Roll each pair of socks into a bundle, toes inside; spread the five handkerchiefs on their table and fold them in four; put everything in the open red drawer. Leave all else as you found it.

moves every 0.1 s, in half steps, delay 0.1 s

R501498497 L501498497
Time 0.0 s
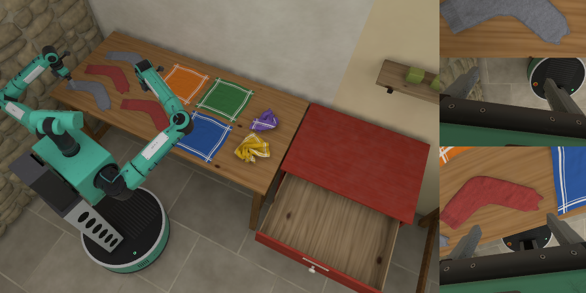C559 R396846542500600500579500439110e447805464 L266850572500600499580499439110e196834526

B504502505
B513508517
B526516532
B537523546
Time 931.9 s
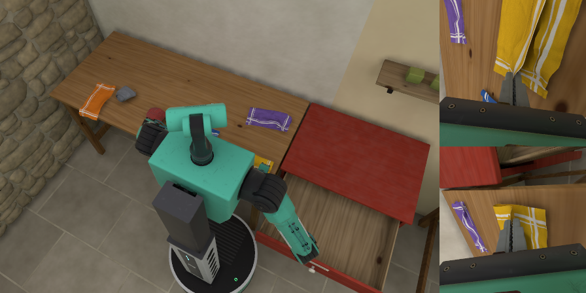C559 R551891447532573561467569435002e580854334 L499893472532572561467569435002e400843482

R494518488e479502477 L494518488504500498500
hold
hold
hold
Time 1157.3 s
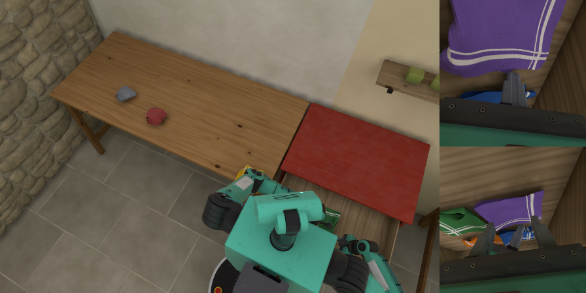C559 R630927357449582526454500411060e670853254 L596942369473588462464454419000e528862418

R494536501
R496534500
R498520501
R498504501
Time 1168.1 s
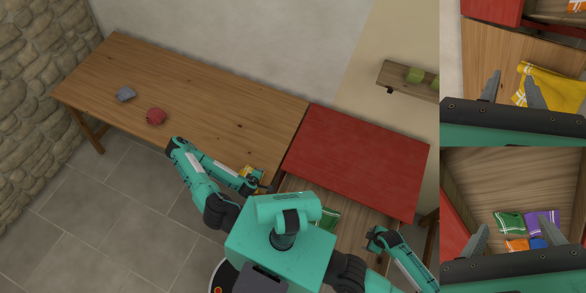C559 R662883354500596529453525415082e690810251 L541881439537561570472579446040e440819437

R516494496498500492500 L462502499527500486500
R516494496496500493504 L465502493525500487500
R514496497497500495500 L469504482520498490500
R512496496497500495500 L470504473512500494503
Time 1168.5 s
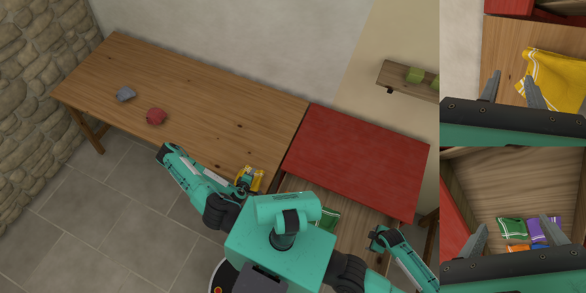C559 R666881354505596527454526415086e690809252 L532882439542542580481591462040e432821430

R511496499496500493500 L467506463511500495500
R509496500496500493504 L466508455511500495500e493518486
R507498501497500495500 L466510452511498495500e496522488
R507498501497500495500 L468510456511498495500e490526480
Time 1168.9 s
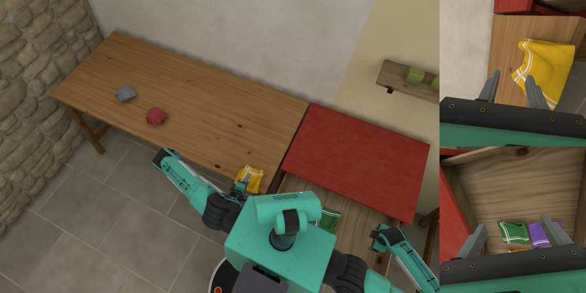C559 R668881354510597524456526414090e690812253 L525884431544533584485594471043e429825426

L475512464511500495500e492526480
L482514473509500495505e494526480
L489516483
L495518489500500500504
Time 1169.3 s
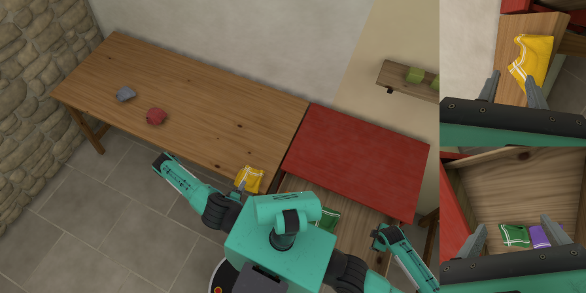C559 R669881354512597523456526414090e689815253 L520886423545526586488597477043e427831422

L496520493498500501500
L497522495496500502503
L497524495496500502500
L497524495496500502504
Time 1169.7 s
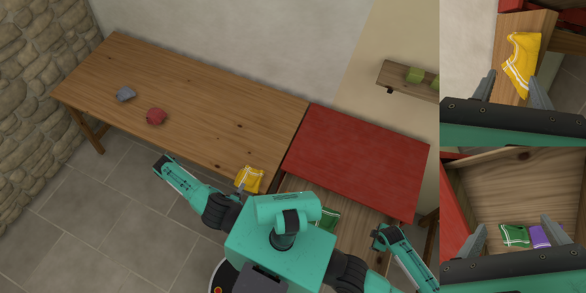C559 R669881354512597523456526414090e689815253 L519891421544526586488597477055e428833421

L497526495496500502500
L496528497496500502503
L497528499496500502500
L499526498496500502500
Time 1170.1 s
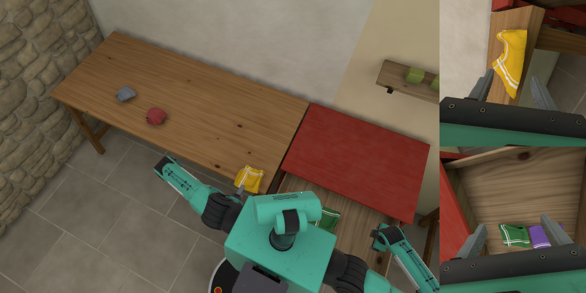C559 R669881354512597523456526414090e689815253 L518896420544529585487596475062e429836421

L498518496
hold
hold
hold
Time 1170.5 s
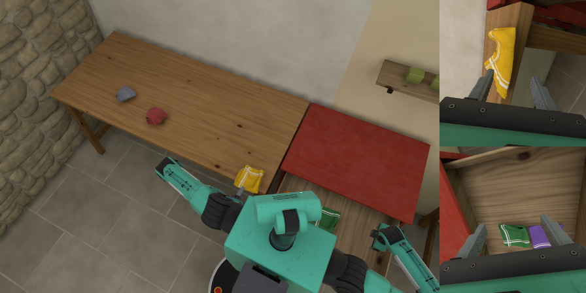C559 R669881354512597523456526414090e689815253 L518901420544531585486595473062e430837421

hold
L500498500
R500500496
hold
R499498498
hold
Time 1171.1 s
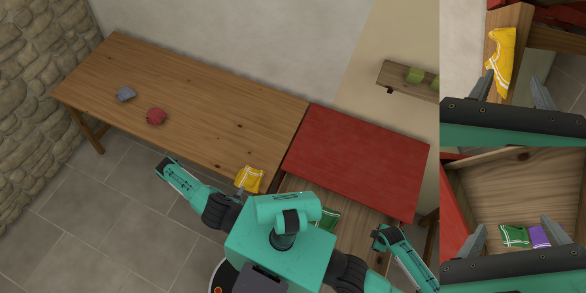C559 R669881354512597523456526414090e689814253 L518901420544531585486595473062e430837421

hold
L506498508
L516496519500500500503e514498513
L521496523
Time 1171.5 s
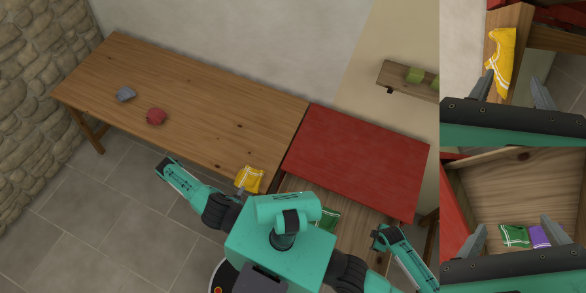C559 R669881354512597523456526414090e689814253 L518901420544531585486595473062e430837421

L523496522
L522496520
L519494520500500500492
L510492511
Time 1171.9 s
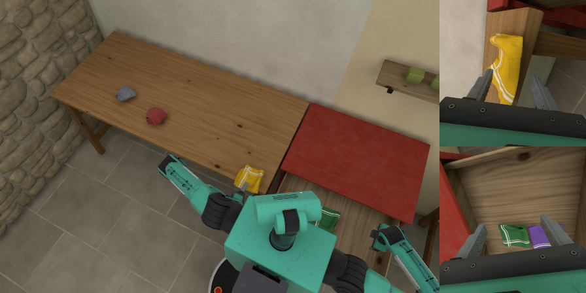C559 R669881354512597523456526414090e689814253 L523901425544531585486595473065e433837424

L501490502500500500482
L497490499
L496490497502500499473
L498488496
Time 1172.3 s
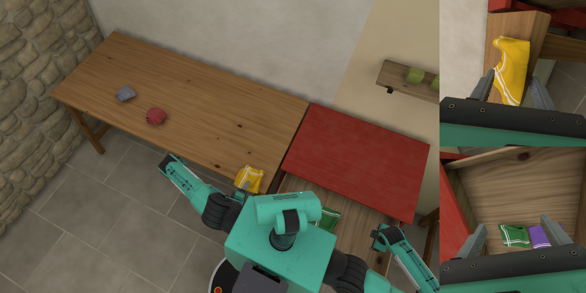C559 R669881354512597523456526414090e689814253 L525899428543531585486595472048e433836424

L498490496500500500490
L498496496
L498504496500500500491
L498508496
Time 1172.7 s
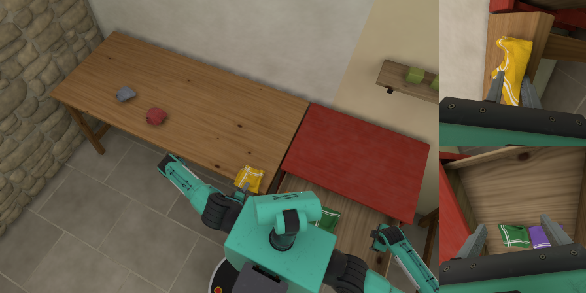C559 R669881354512597523456526414090e689814253 L525897427543531585486595473028e432836424

L499508498499500498491
L498508496
L498508496500500500495
L496508497500500500495e509502504
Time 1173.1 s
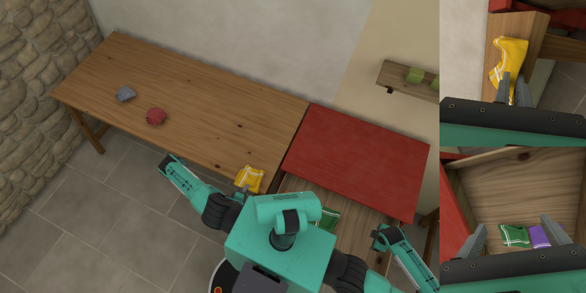C559 R669881354512597523456526414090e689814253 L525899427544531585486595472010e433837424

L497508499
hold
L498502496
L498502496500500500490
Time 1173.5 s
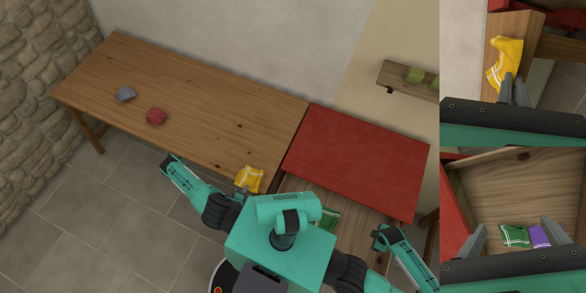C559 R669881354512597523456526414090e689814253 L525901427544531585486595473005e434837424

hold
hold
R499496503499492498500 L498492501494500505500
R498496505497484499503 L500482504488500508500
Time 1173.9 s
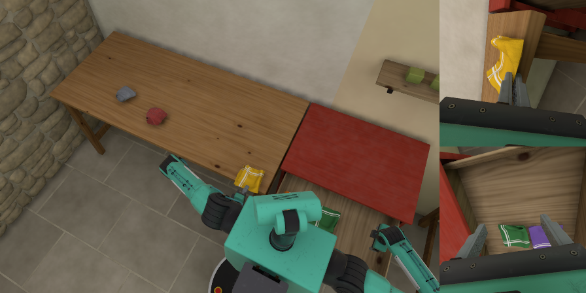C559 R669881354512597523456526414090e689814253 L525901427544529585487596474004e434837424

R496496506496482500500 L504476507486502507500
R496494506497480499500 L504472507487502505500
R496494506497480499500 L504472507488500506500
R496496506496480497500 L505472509488500506500
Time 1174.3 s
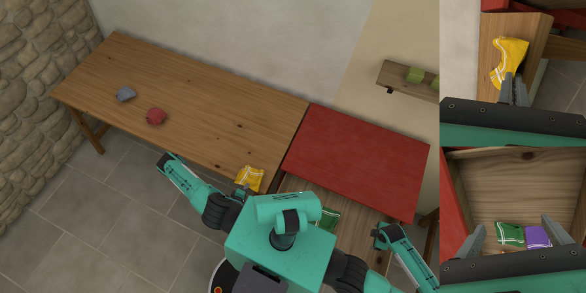C559 R669881355510597522466524409093e689817254 L525897428543539582482592466003e431832425

R497496508496480497500 L506472512489500505500
R499496507497482499500 L506472512488500506500
R498496505497482499500 L506470512484500508500
R496496506497480499503 L506470512480500510500
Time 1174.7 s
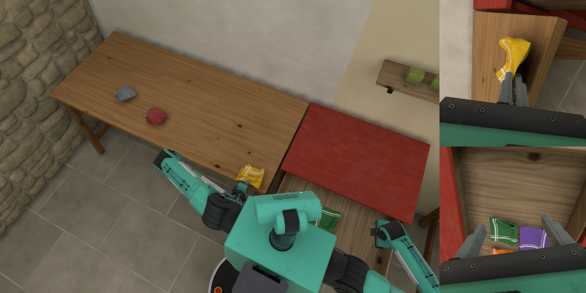C559 R669880357508597521483522404093e689820256 L527890431540549577478587456003e429826426

R496496506496480500500 L508468516480502510500
R499494507497480499500 L509466518479502511500e500456513
R499494507497482499500 L511466517479500511500e505458518
R498496505497482499500 L511466517480500513500
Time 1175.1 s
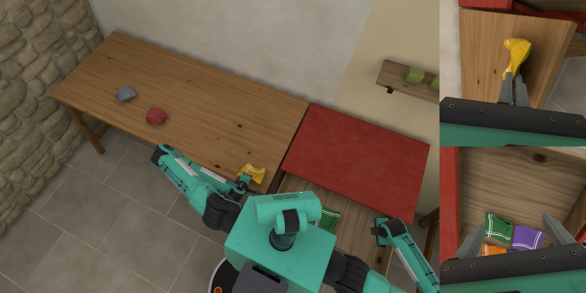C559 R669879359505598519498520402096e690822258 L529884435536563568471577444003e428817428

R496496506497480499500 L512468519480500513500
R496496506496480497503 L512468519479500511500
R498494505496480497500 L511472517479500511500
R498494505497482499500 L511474517479500511500
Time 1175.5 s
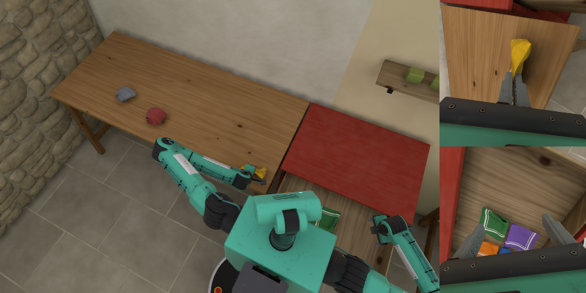C559 R668879361503598518510517402096e690825261 L531877439530575559466566433003e429810432

R496496506496482500500 L515476517479500511500
R499496507496480500500 L519476515479500511500
R499496507497480499500 L525476514479500511500
R496496506497480499500 L531476511479502511500
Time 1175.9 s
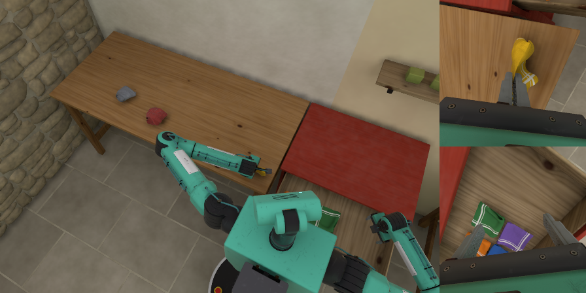C559 R668878362501599515527514405099e690828264 L535871444523587544461550423003e433804436

R496496506497482499503 L534478510480502513500
R498494505497482499500 L538478508479500511500e558478533
R499494507497480499500 L539480502479500511500
R499496507497480499500 L539484498479500511500
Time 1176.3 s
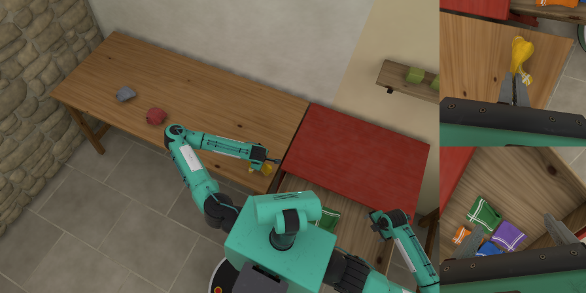C559 R668877364500599513540512409102e690830267 L543866446516594529457533416003e444800443

R498496505496482497500 L536488491479500511500
R498496505496482497500 L535492484480500510500
R498494505497480499503 L535496480486500507500
R496494506497480499500 L537498476489500505500
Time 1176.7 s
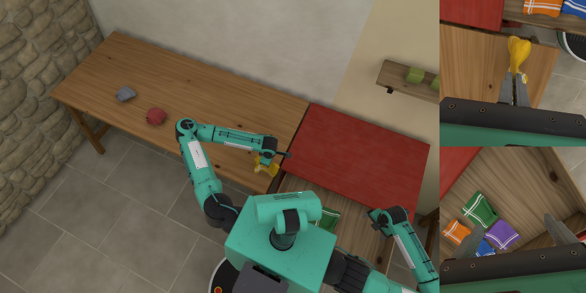C559 R668877366500599510552509415102e691832271 L551864445509598516455518413003e456798448

R496496506497482499500 L540500473493500504500
R498496505497482499500 L545500470493500504500
R498494505496480500500 L549500468493500504500
R499494507495480498500 L553498468493500504500e572498513
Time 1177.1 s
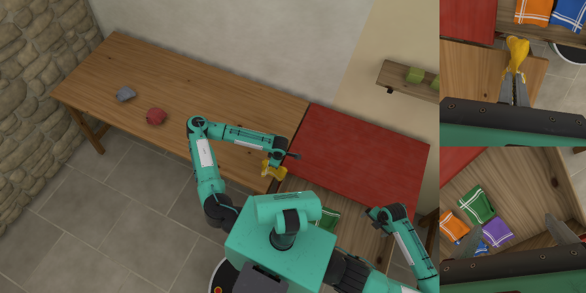C559 R667876368499600508565506425105e691833274 L562864439504600507454508411003e468799452

R497496508497480499500 L559500465493500504500
R498496505497480499503 L561500462493500504500
R498496505497482499500 L564500458492500502500
R496494506497482499500 L566500457492500502500
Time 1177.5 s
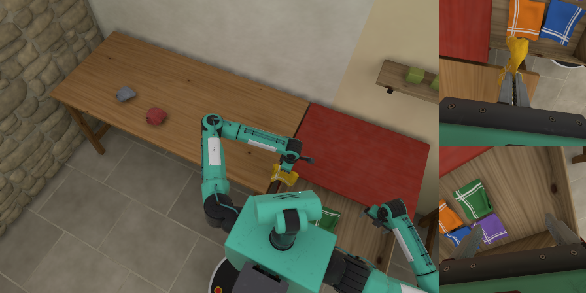C559 R668875369499600504576504435107e691835278 L575864432501600502454502411003e485799454

R496494506496480497500 L570502457495500503500
R497494508496480497500 L573502454495500503500
R499496507497482499500 L578502451493500504500e592508487
R498494505497482499500 L580504450492500502500e596506480
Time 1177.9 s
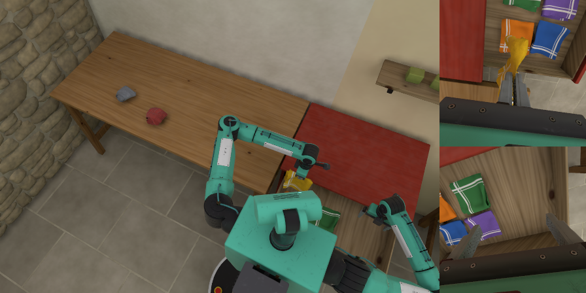C559 R667874371500600501585501447108e691836282 L591865423498600497455497411003e504802453

L583504446492500502500
L576506447493500504500
L546502467
L512498489
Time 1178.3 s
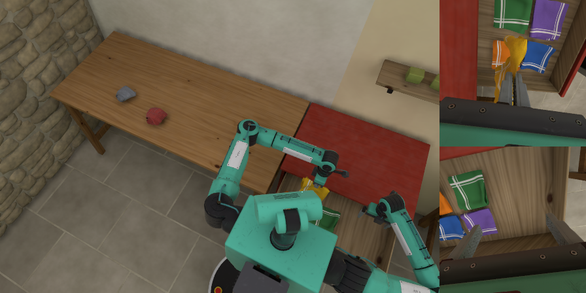C559 R667874372500600500589500454108e692836283 L607866413496600492455491411003e524804448

hold
hold
hold
hold
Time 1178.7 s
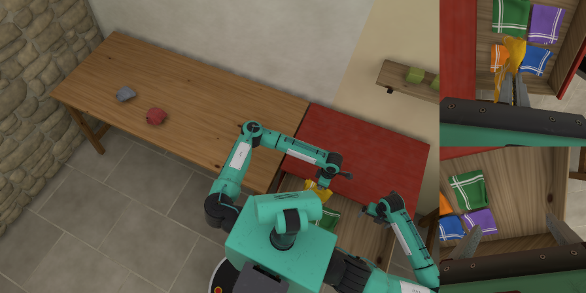C559 R667874372500600500589500454108e692836283 L611866410495599491455490411003e526804448

hold
L497498499
hold
hold
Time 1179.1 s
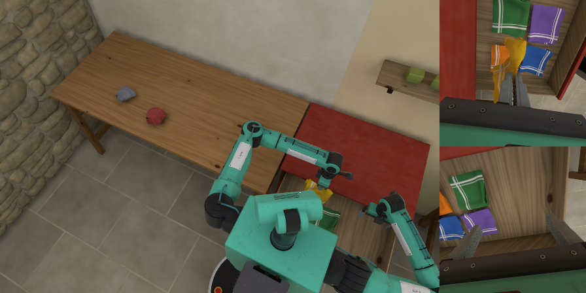C559 R667874372500600500589500454108e692836283 L611866410495599491455490411003e526804447

hold
hold
hold
hold
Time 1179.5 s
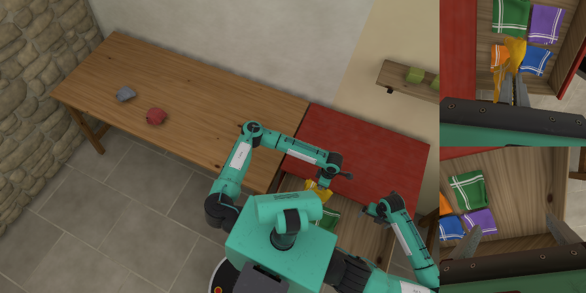C559 R667874372500600500589500454108e692836283 L611866410495599491455490411003e526804447

hold
hold
hold
hold
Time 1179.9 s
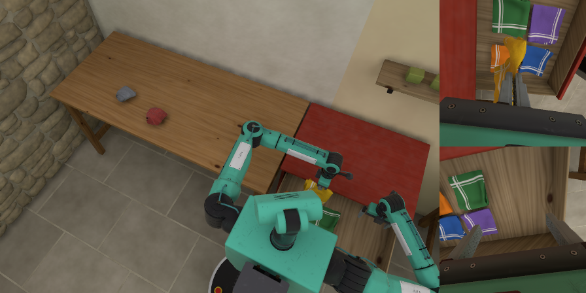C559 R667874372500600500589500454108e692836283 L611866410495599491455490411003e526804447

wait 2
B500495500
B500483500
B499468500
B498455500
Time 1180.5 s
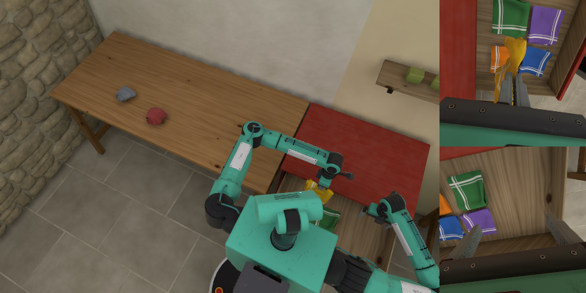C559 R669873371500600500589500454108e694836282 L613866410496599491455490411003e529804446

R506502495 B498447500
R503500496 B499444500
B499446500
B499453500
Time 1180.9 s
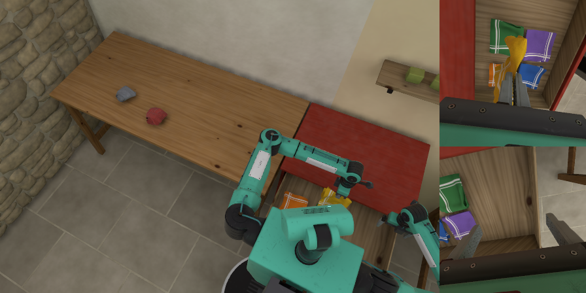C559 R690874360500600500589500454108e713836271 L633866398495599491455490411003e548804435

B499464500
B499478500
hold
hold
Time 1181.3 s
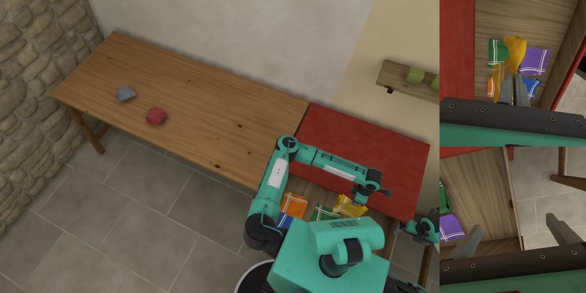C559 R703874352499600500589501454108e728836264 L647866391495599491455490411003e562804428

hold
hold
hold
hold
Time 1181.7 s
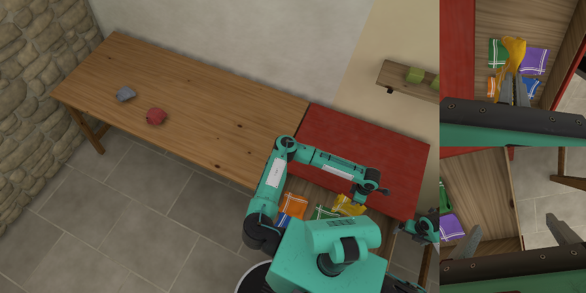C559 R703874353500600500589500454108e727836264 L646866391496599491455490411003e562804428

hold
hold
hold
hold
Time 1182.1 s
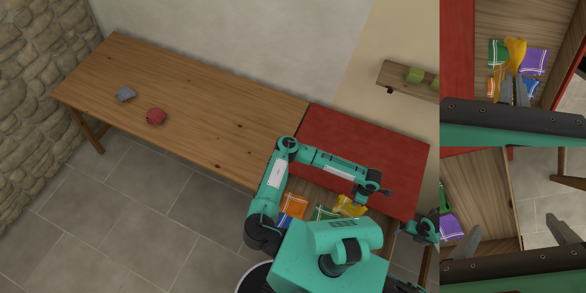C559 R703874352500600500589500454108e728836263 L647866390495599491455490411003e562804428

hold
hold
L534518496
L572538495502500499500
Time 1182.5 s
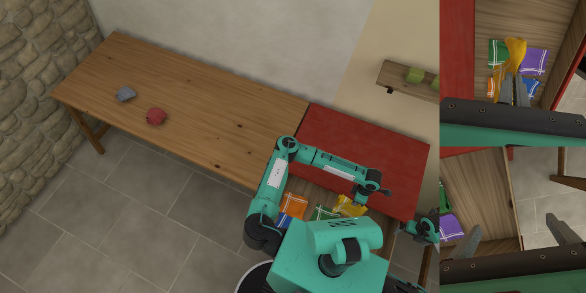C559 R704874352500600500589500454108e728836263 L647866390495599491455490411003e562804427

L584548493
L579546491
L567546495503500496500
L555546499
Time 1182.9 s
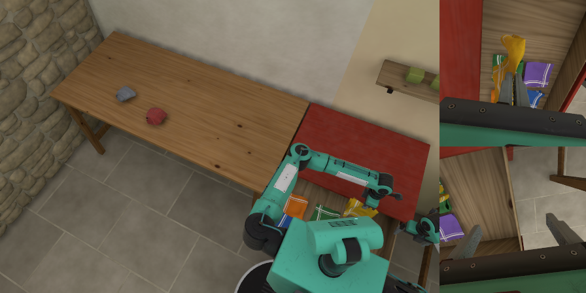C559 R704874352500600500589500454108e728836263 L664876389495600492455490411003e577810419

L539546502503500496500e538520469
L527546504
L515544508
L507544510
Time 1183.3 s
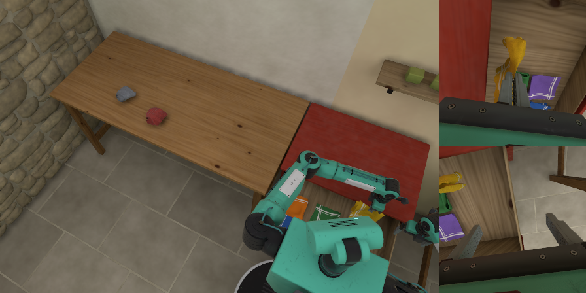C559 R703874352500600500589500454108e728836264 L673885390496600493454493411003e585815413

L505544509
L502544508
L501546506
L501546506
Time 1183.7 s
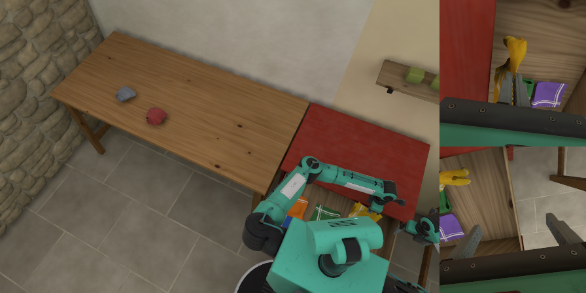C559 R703874352500600500589500454108e728836264 L675895392497600493454493411003e587821410

L500544504e511520483
L501540502
L500524500
hold
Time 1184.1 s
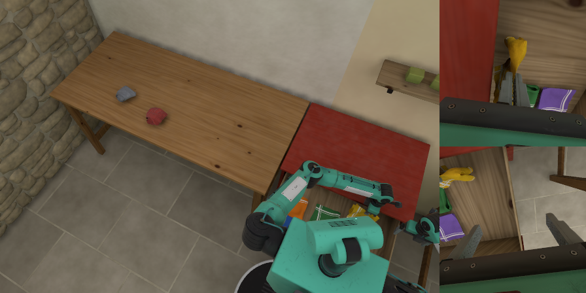C559 R703874352500600500589500454108e728836263 L676905393497600494454493411003e588825407

hold
hold
hold
hold
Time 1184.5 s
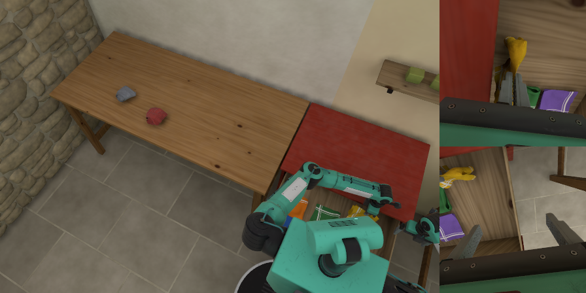C559 R703874352500600500589500454108e728836263 L676908393497600494454493411003e589826406

L497496499
hold
hold
hold
Le508492498
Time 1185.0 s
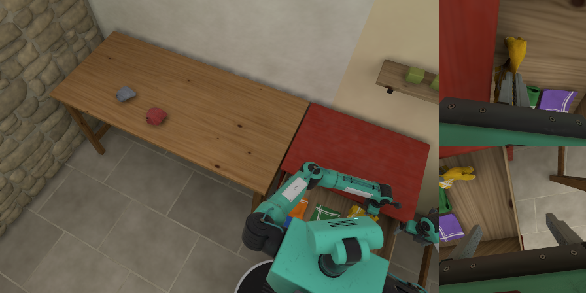C559 R703874352500600500589500454108e728836264 L676907393497600494454493411003e588826407

Le511482499
Le513474500
L496498497495500503500
L495498494486500507500
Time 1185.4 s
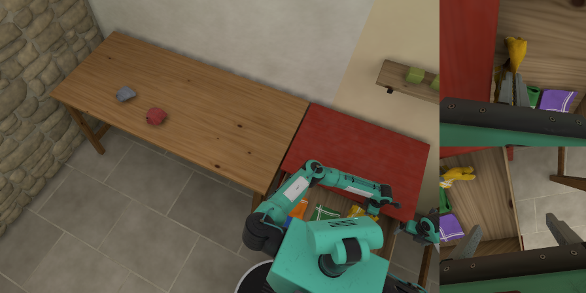C559 R703874352500600500589500454108e728836264 L676907393497600494454493411003e590822407

L494500492477500512500
L495500494473500514500
L495500494473500514500
L496498493475500513500
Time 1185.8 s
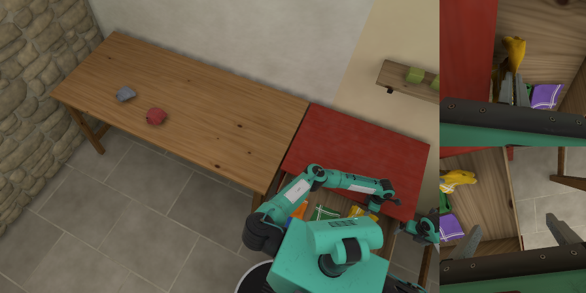C559 R703874352500600500589500454108e728836264 L675908392489597479456476414003e592825403

L495498494475500513500
L495498494473500514500
L495498494477500512500
hold
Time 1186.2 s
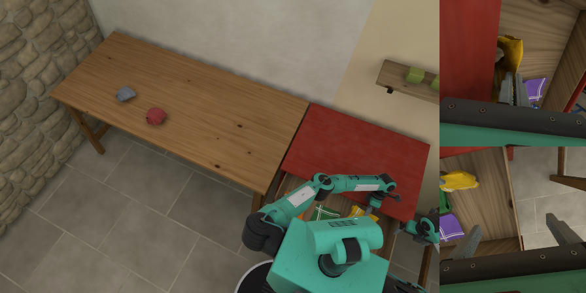C559 R703874352500600500589500454108e728836264 L675908391479588458460453422003e599829394

hold
L495498498
L495498498500500500500
hold
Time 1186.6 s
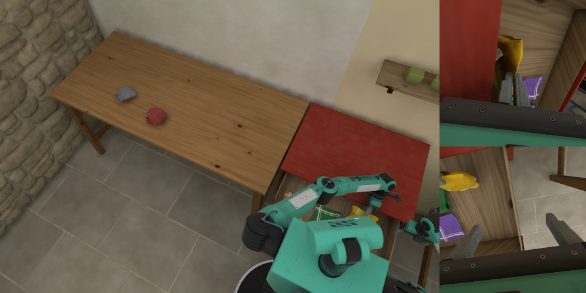C559 R703874352500600500589500454108e728836264 L675908391478587456460450423003e602829390

hold
L496496497
hold
L495496498
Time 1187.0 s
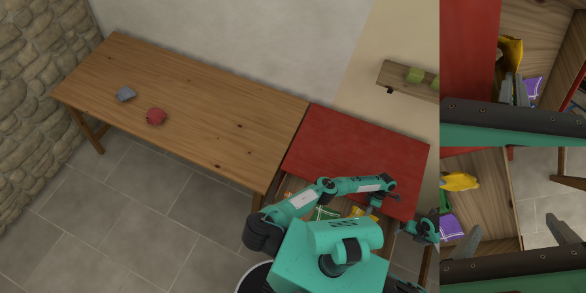C559 R703874352500600500589500454108e728836264 L675908391477587456460450423003e602829390

L494496496
hold
hold
hold
